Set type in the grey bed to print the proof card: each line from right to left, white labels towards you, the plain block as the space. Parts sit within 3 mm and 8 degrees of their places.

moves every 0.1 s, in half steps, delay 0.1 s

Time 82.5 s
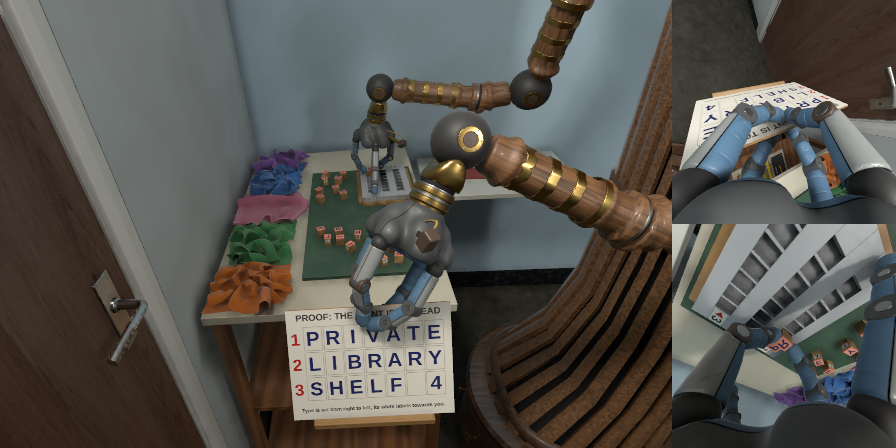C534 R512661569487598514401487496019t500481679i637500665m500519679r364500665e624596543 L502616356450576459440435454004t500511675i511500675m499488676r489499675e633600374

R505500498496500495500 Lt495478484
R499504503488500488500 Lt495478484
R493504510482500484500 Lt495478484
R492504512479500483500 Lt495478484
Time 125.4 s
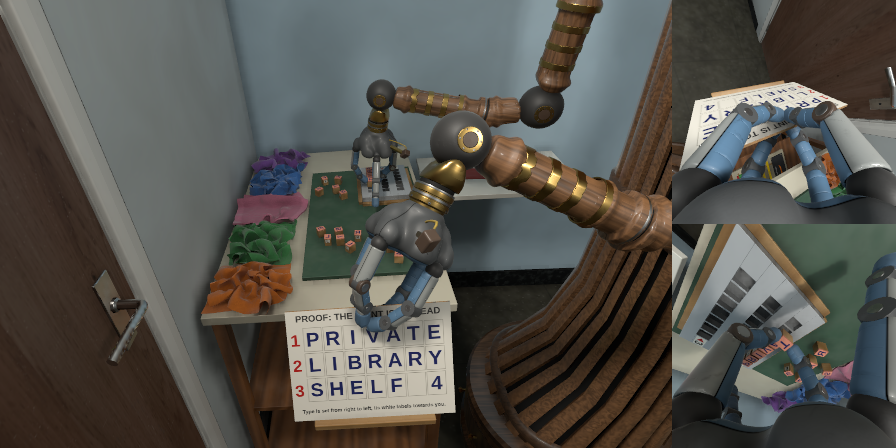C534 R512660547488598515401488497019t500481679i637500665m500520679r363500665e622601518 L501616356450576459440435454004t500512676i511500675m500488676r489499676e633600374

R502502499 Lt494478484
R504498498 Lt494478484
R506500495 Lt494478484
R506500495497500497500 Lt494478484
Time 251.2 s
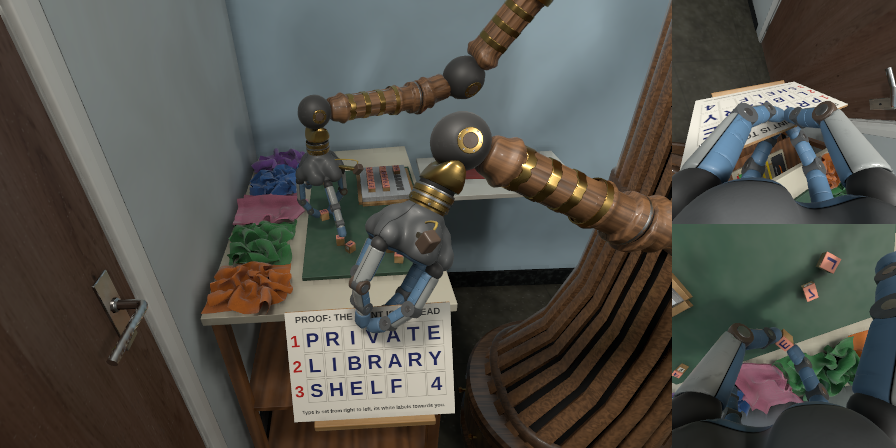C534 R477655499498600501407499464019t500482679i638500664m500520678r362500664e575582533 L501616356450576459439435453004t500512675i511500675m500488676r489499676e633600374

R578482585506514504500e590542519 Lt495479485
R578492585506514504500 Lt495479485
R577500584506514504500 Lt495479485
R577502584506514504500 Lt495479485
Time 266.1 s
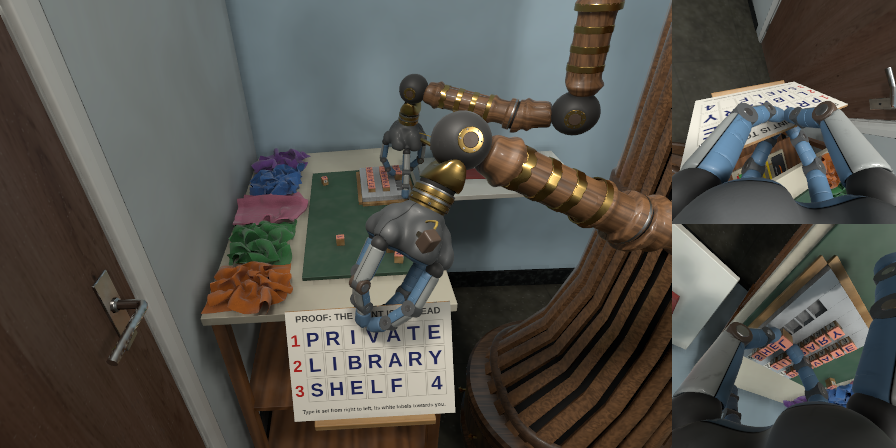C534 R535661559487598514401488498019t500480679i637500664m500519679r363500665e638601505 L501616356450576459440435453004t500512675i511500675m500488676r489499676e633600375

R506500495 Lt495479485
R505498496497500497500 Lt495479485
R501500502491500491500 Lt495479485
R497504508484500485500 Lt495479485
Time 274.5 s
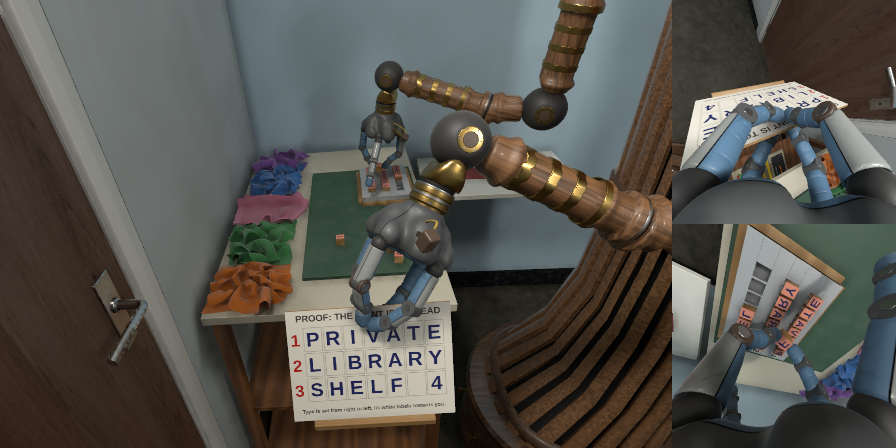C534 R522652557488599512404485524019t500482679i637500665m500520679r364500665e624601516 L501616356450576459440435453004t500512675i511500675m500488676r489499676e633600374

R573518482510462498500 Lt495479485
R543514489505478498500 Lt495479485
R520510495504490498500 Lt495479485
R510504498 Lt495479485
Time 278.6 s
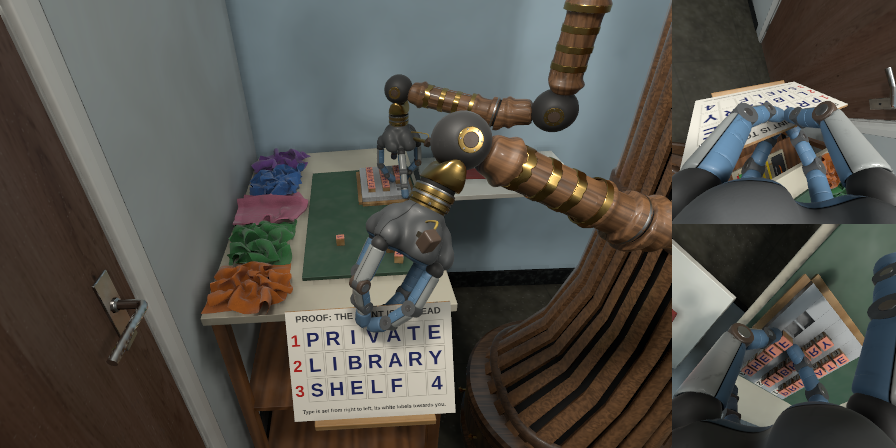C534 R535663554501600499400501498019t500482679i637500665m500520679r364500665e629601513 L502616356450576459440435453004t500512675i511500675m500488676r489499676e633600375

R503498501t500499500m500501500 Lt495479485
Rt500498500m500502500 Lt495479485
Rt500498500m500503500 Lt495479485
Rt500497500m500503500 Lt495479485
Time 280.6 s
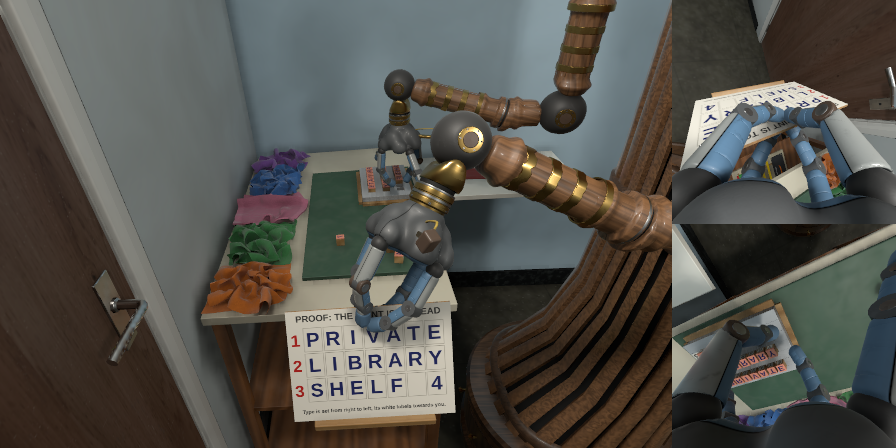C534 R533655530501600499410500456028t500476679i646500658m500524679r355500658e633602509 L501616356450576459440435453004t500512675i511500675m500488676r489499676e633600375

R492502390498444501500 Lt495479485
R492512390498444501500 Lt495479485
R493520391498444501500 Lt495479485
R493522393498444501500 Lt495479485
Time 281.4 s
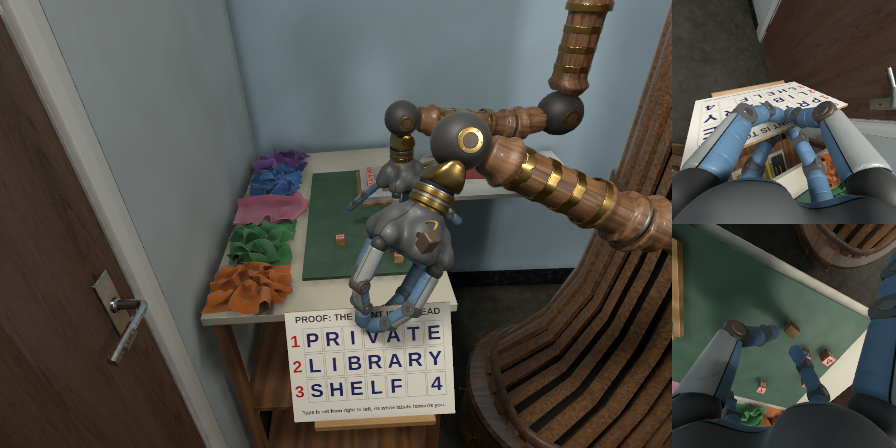C534 R529660486500600500468500405028t500476679i646500658m500524679r354500658e630601508 L501616356450576459440435453004t500512675i511500675m500488676r489499676e633600375

R501500497 Lt495479485
Lt495479485
Lt495479485
Lt495479485
Lt495479485i465482469
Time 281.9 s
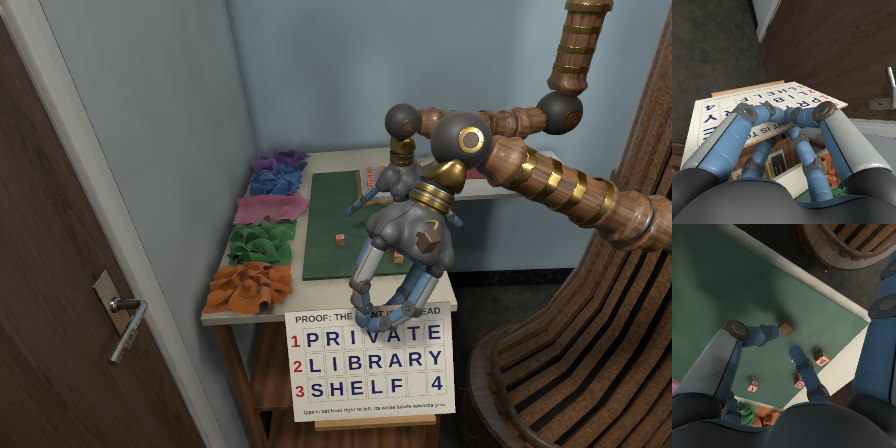C534 R528661483500600500471500404028t500476679i646500658m500524679r354500658e629601508 L501616356450576459440435453004t500512675i511500675m500488676r489499676e633600375

R502482504 Lt495479485
R502444504 Lt495479485
R503422501 Lt495479485
R502428499 Lt495479485
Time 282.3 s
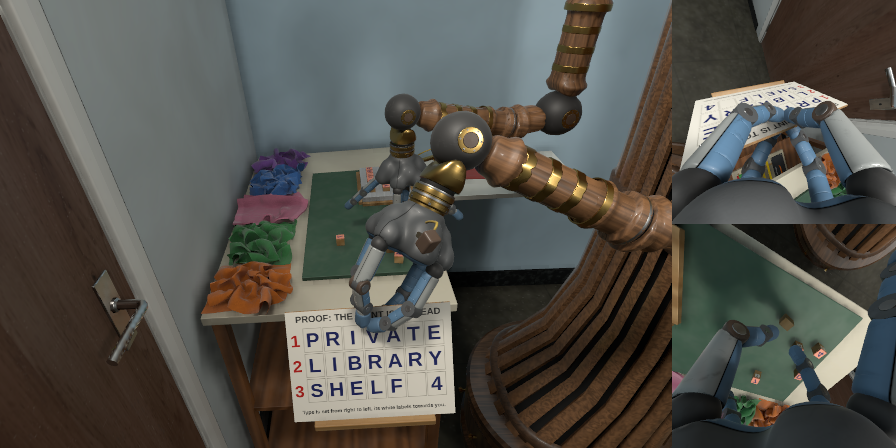C534 R528653484500600500471499404028t500476679i646500658m500524679r354500658e629601508 L501616356450576459440435453004t500512675i511500675m500488676r489499676e633600375

R502448499 Lt495479485
R501470502 Lt495479485
R501486502 Lt495479485
Lt495479485
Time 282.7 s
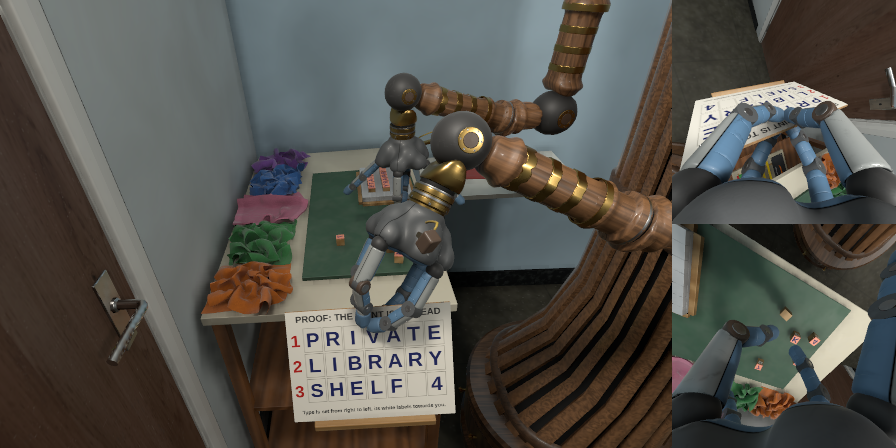C534 R528644484500600500471500404028t500476679i646500658m500524679r354500658e626601508 L501616356450576459440435453004t500512675i511500675m500488676r489499676e633600375

Lt495479485
Lt495479485
Lt495479485
R503518501 Lt495479485
R503554501 Lt495479485
R503574503 Lt495479485
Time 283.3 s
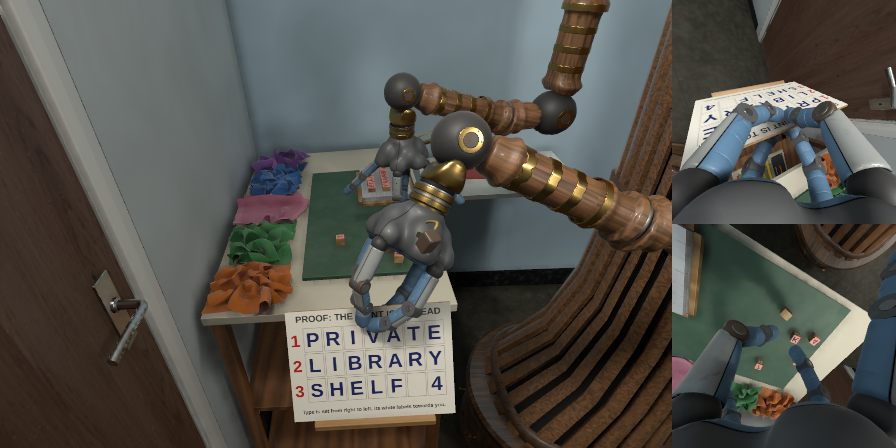C534 R528645484500600500471500404028t500476679i646500658m500524679r354500658e626601508 L501616356450576459440435453004t500512675i511500675m500488676r489499676e633600374

R503570503 Lt495479485
R503550501 Lt495479485
R503526501 Lt495479485
R503510501 Lt495479485
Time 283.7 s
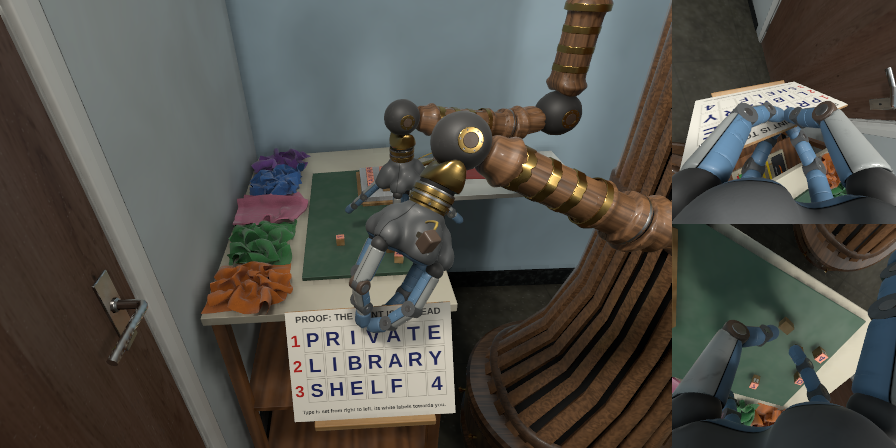C534 R529660484501600500471500404028t500476679i646500658m500524679r354500658e629601508 L501616356450576459440435453004t500512675i511500675m500488676r489499676e633600375

Lt495479485
Lt495479485
Lt495479485
Lt495479485
R503480501 Lt495479485
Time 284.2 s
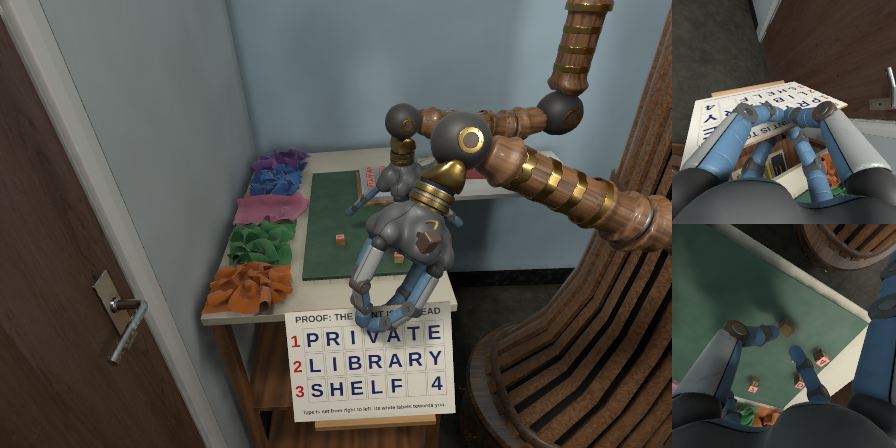C534 R529661484500600500471500404028t500476679i646500658m500524679r354500658e629601508 L501616356450576459440435453004t500512675i511500675m500488676r489499676e633600375

R503444501 Lt495479485
R501422502 Lt495479485
R503428501 Lt495479485
R503448501 Lt495479485
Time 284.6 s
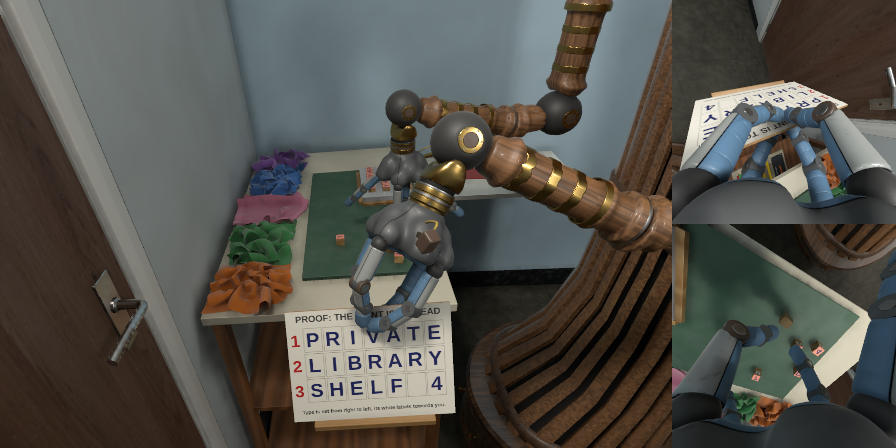C534 R529651484500600500471499404028t500476679i646500658m500524679r354500658e628601508 L501616356450576459440435453004t500512675i511500675m500488676r489499676e633600375

R501470502 Lt495479485
R501486502 Lt495479485
Lt495479485
Lt495479485
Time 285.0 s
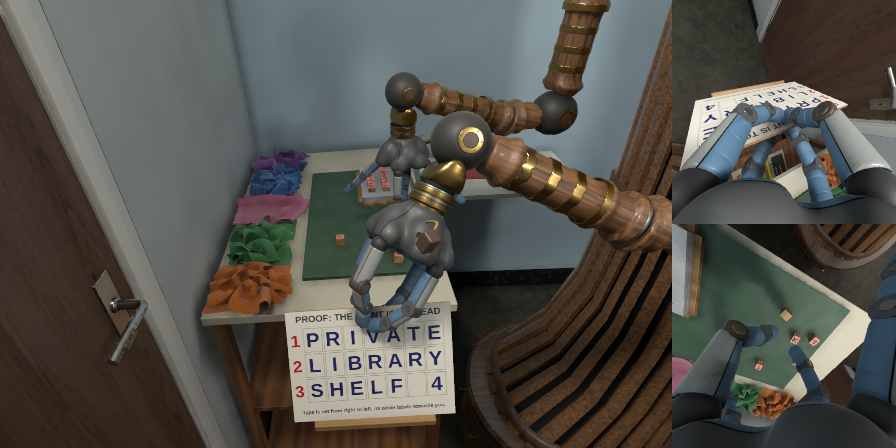C534 R529644484500600500471500404028t500476679i646500658m500524679r354500658e626601508 L501616356450576459440435453004t500512675i511500675m500488676r489499676e633600375

Lt495479485
Lt495479485
R501518502 Lt495479485
R501554502 Lt495479485
R503576501 Lt495479485
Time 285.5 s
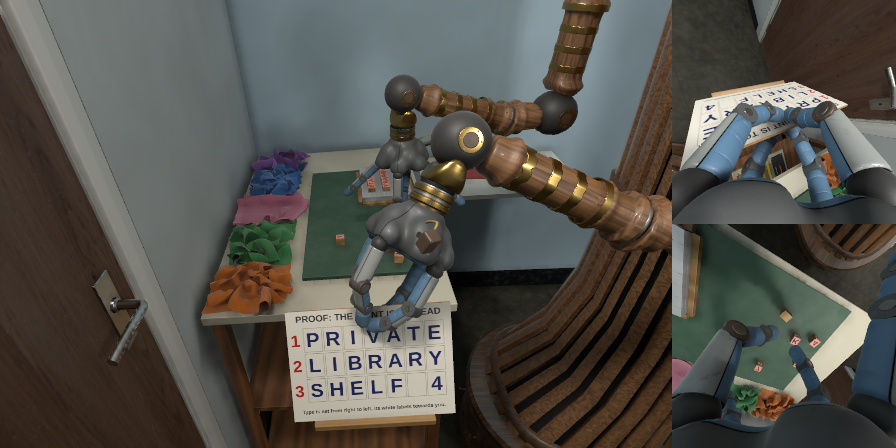C534 R529647484500600500471500404028t500476679i646500658m500524679r354500658e626601508 L502616356450576459440435453004t500512675i511500675m500488676r489499676e633600374

R503570503 Lt495479485
R502550504501500502500 Lt495479485
R501526502 Lt495479485
R503510501 Lt495479485
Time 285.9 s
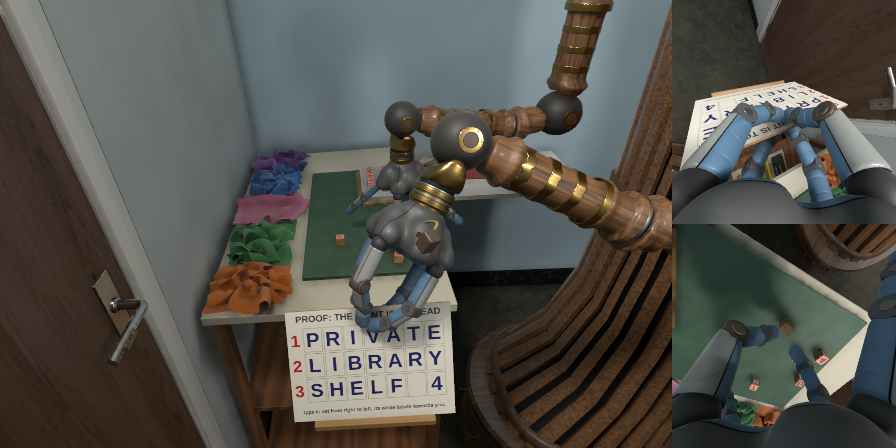C534 R529660484500600500471500404028t500476679i646500658m500524679r354500658e629601508 L501616356450576459440435453004t500512675i511500675m500488676r489499676e633600375

R503502501 Lt495479485
R503500501500500500500 Lt495479485
Lt495479485
Lt495479485
R501480502 Lt495479485
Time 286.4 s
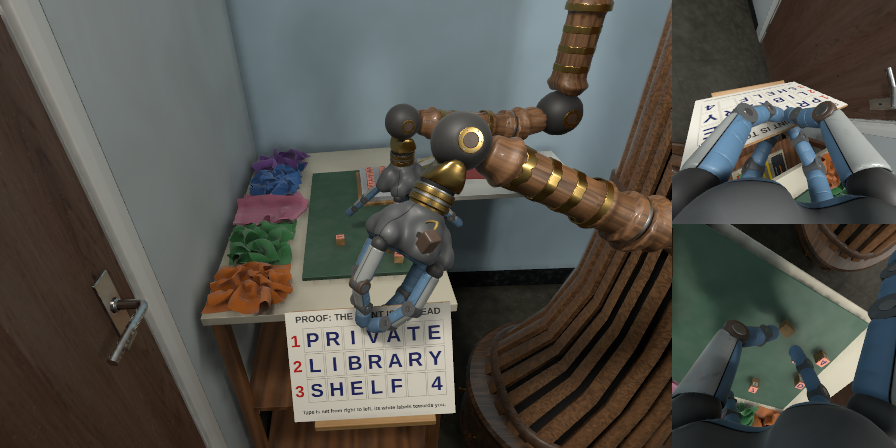C534 R529661484500600500471500404028t500476679i646500658m500524679r354500658e629601508 L501616356450576459440435453004t500512675i511500675m500488676r489499676e633600375

R501444502 Lt495479485
R503422501 Lt495479485
R503428501 Lt495479485
R503446501 Lt495479485
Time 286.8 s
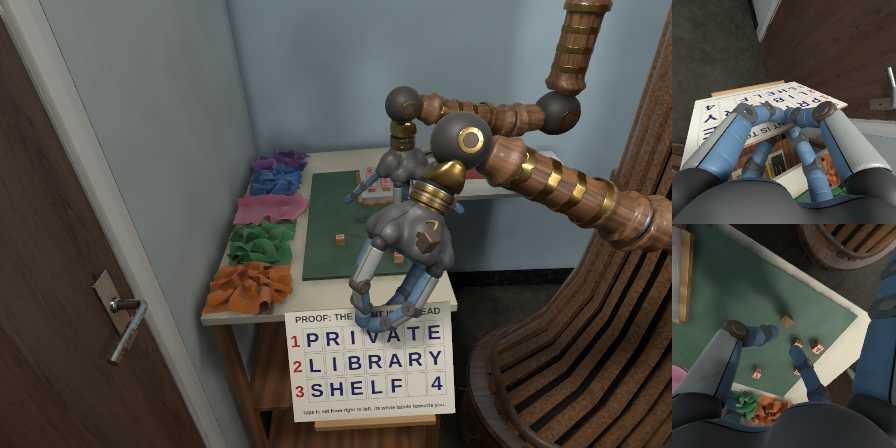C534 R529649484500600500471500404028t500476679i646500658m500524679r354500658e628601508 L501616356450576459440435453004t500512675i511500675m500488676r489499676e633600375

R501470502 Lt495479485
R501488502 Lt495479485
Lt495479485
Lt495479485
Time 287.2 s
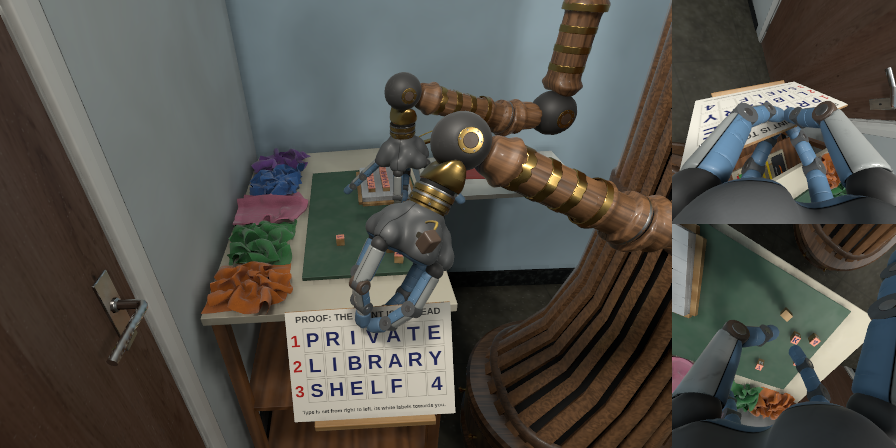C534 R529644484500600500471500404028t500476679i646500658m500524679r354500658e626601508 L501616356450576459440435453004t500512675i511500675m500488676r489499676e633600375

Lt495479485
Lt495479485
R503516501 Lt495479485
R503552501 Lt495479485
R503574501 Lt495479485
R503570501 Lt495479485
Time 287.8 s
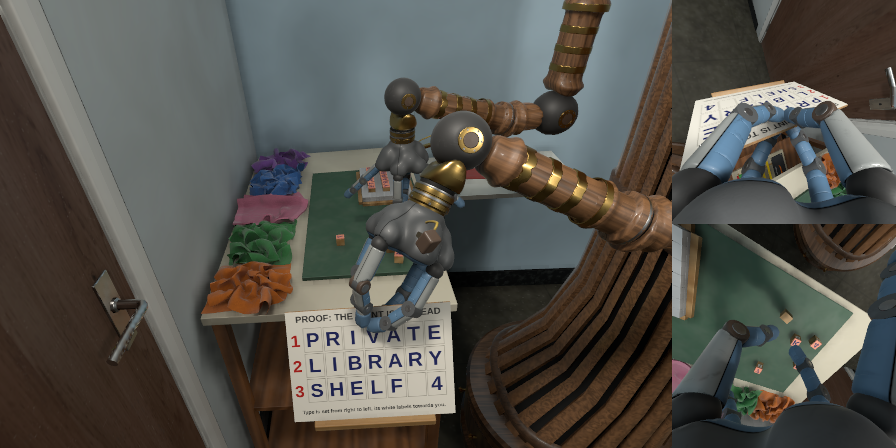C534 R529649484500600500471500404028t500476679i646500658m500524679r354500658e627601508 L501616356450576459440435453004t500512675i511500675m500488676r489499676e633600374

R503550501 Lt495479485
R503526501 Lt495479485
R503510501 Lt495479485
Lt495479485
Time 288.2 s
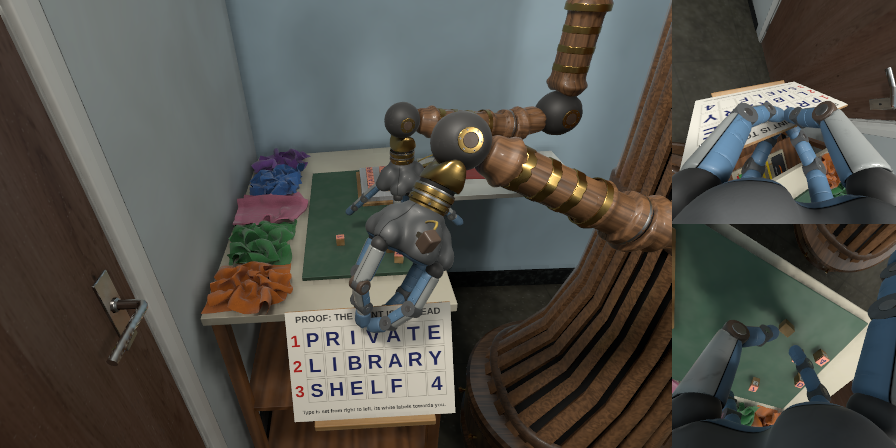C534 R529661484501600500471500404028t500476679i646500658m500524679r354500658e629601508 L501616356450576459440435453004t500512675i511500675m500488676r489499676e633600375

Lt495479485
Lt495479485
Lt495479485
R504504500500498500500 Lt495479485
R510514498500496500500 Lt495479485
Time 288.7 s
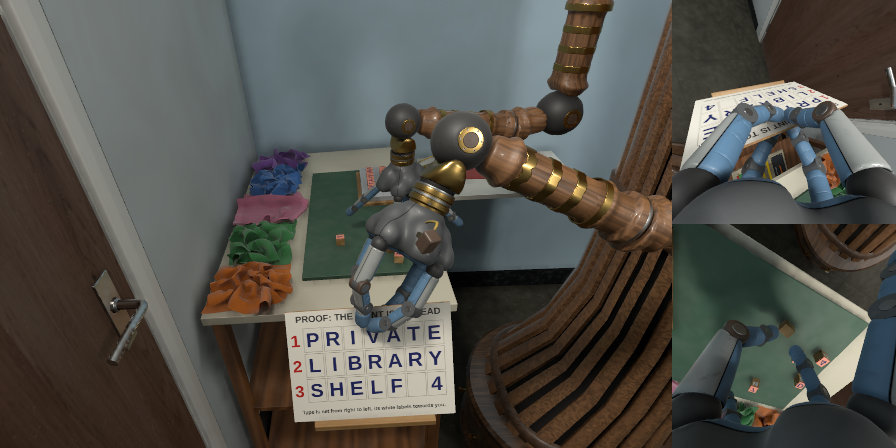C534 R529661484500600500471500404028t500476679i646500658m500524679r354500658e629601508 L501616356450576459440435453004t500512675i511500675m500488676r489499676e633600375

R514522498499496503500 Lt495479485
R511524500499496503500 Lt495479485
R506520499 Lt495479485
R503514501500500500500 Lt495479485
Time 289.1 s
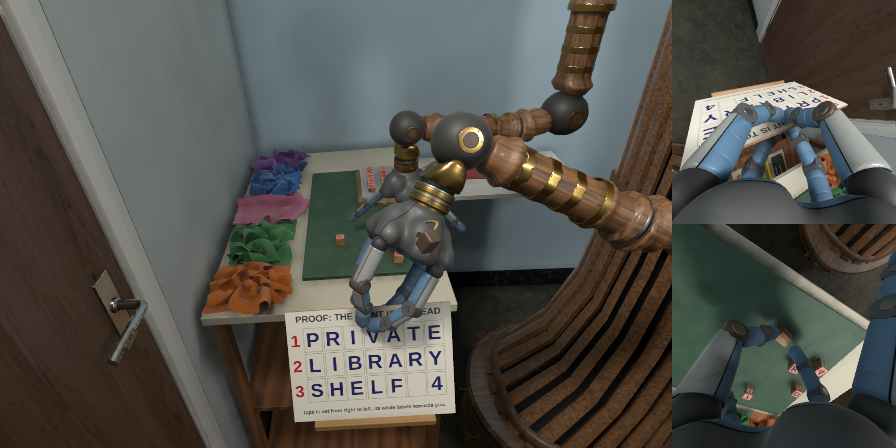C534 R531666483500600500474500403028t500476679i646500658m500524679r354500658e632601507 L502616356450576459440435453004t500512675i511500675m500488676r489499676e633600375

R501508502 Lt495479485
R501504502 Lt495479485
Lt495479485
Lt495479485
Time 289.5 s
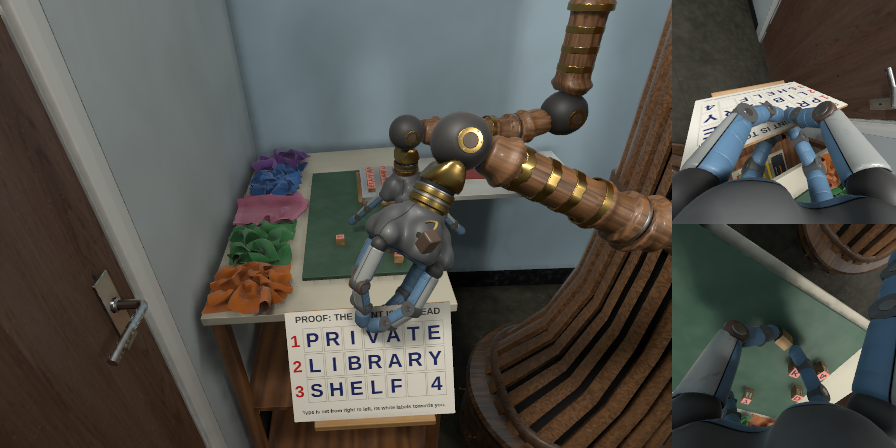C534 R531668483500600500474500403028t500476679i646500658m500524679r354500658e632601507 L501616356450576459440435453004t500512675i511500675m500488676r489499676e633600375

Lt495479485
R503482501 Lt495479485
R503444501 Lt495479485
R503434501 Lt495479485
R503462501 Lt495479485
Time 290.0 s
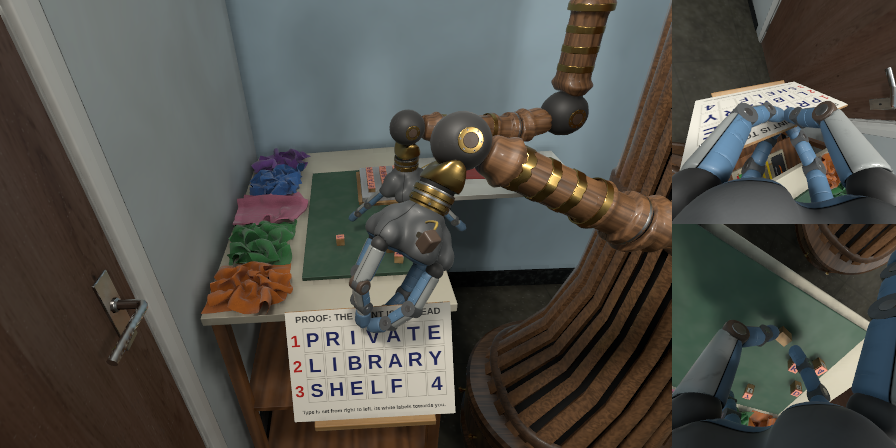C534 R531662483499600500474500403028t500476679i646500658m500524679r354500658e632601507 L501616356450576459440435453004t500512675i511500675m500488676r489499676e633600375

Lt495479485
Lt495479485
Lt495479485
Lt495479485
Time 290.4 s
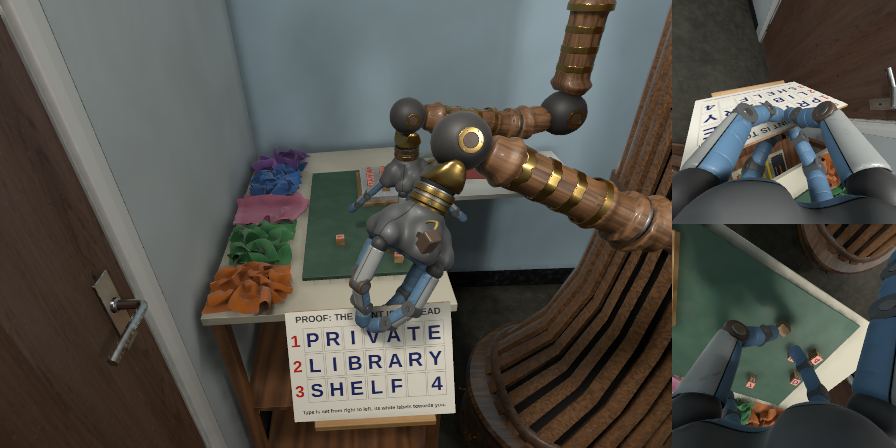C534 R531658483500600500474500403028t500476679i646500658m500524679r354500658e632601507 L501616356450576459440435453004t500512675i511500675m500488676r489499676e633600375

Lt495479485
R496504502 Lt495479485
R488516503 Lt495479485
R487518506 Lt495479485
R494510505 Lt495479485
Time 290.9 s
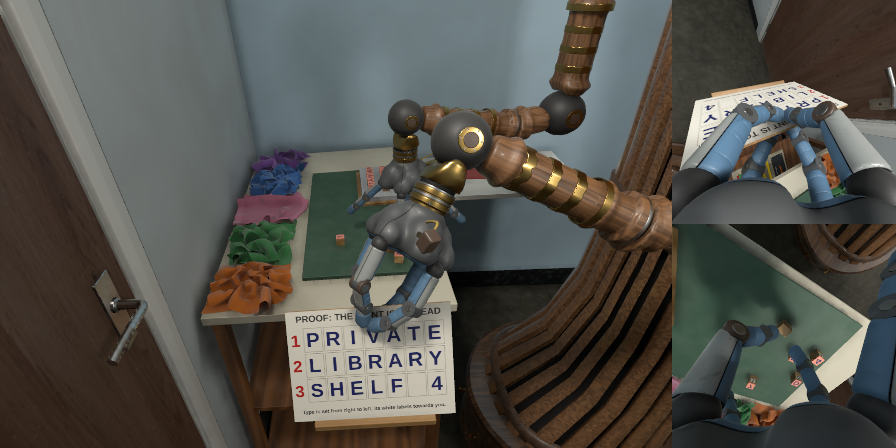C534 R530660484500600500474500403028t500476679i646500658m500524679r354500658e630601508 L502616356450576459440435453004t500512675i511500675m500488676r489499676e633600375

Lt495479485
Lt495479485
Lt495479485
Lt495479485
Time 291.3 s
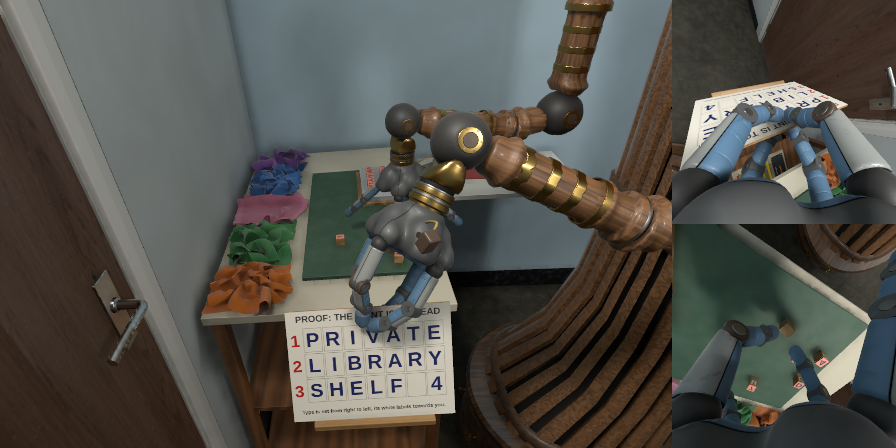C534 R529661484500600500474500403028t500476679i646500658m500524679r354500658e630601508 L501616356450576459440435453004t500512675i511500675m500488676r489499676e633600374

Lt495479485
R503482501 Lt495479485
R503444501 Lt495479485
R503422501 Lt495479485
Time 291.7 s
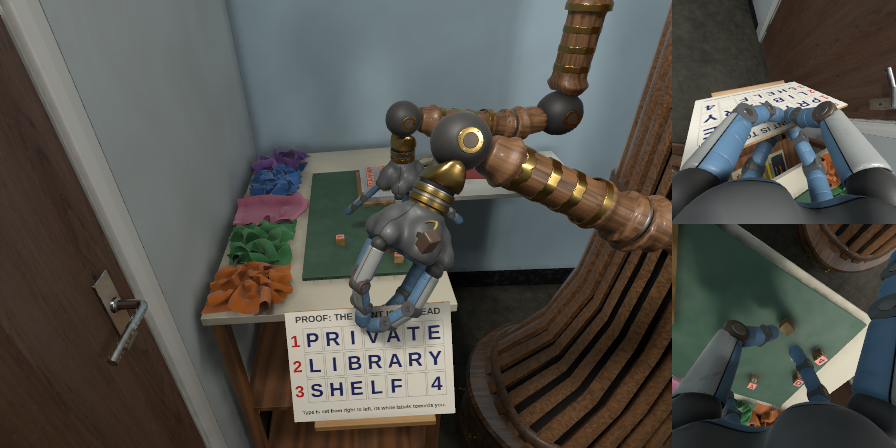C534 R529658484500600500474500403028t500476679i646500658m500524679r354500658e630601508 L501616356450576459440435453004t500512675i511500675m500488676r489499676e633600375

R503428501 Lt495479485
R501448502 Lt495479485
R501470502 Lt495479485
R500486500 Lt495479485
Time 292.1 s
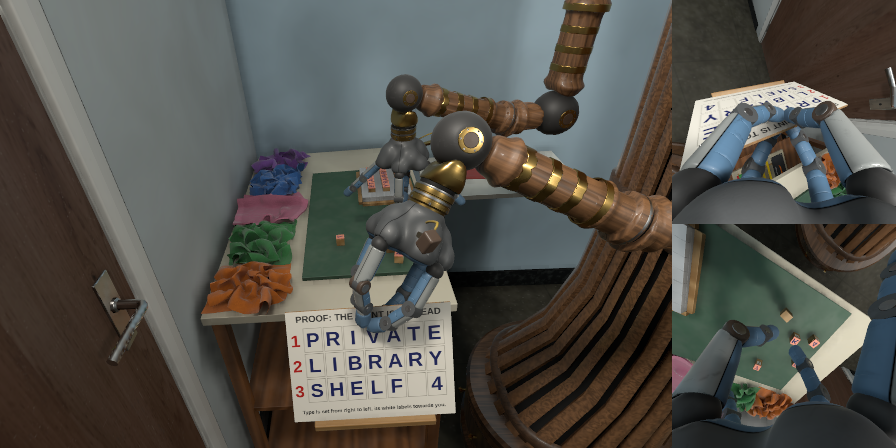C534 R529644484499600500474500403028t500476679i646500658m500524679r354500658e627601508 L502616356450576459440435453004t500512675i511500675m500488676r489499676e633600374

Lt495479485
Lt495479485
Lt495479485
Lt495479485
R503518503 Lt495479485
